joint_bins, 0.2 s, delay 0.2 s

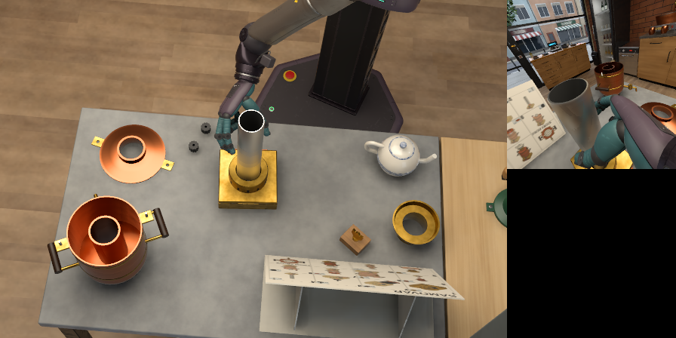R joints -13 63 -37 113 -33 -65 100, 590 -47 1009, 42 62 -66, 83 -56 1, 81, tips 15 -1 124, 23 94 125, 7 95 125, -10 40 66, -21 39 59. Torso joints 852. Base. Camera 1344 281 2571, -40 -16 -90, -44 90 3

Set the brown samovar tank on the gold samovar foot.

137 127 121 131 117 118 129 214 128 128 128 128 128 128 128 128 128 128 128 128 128 128 128 128 128 128 128
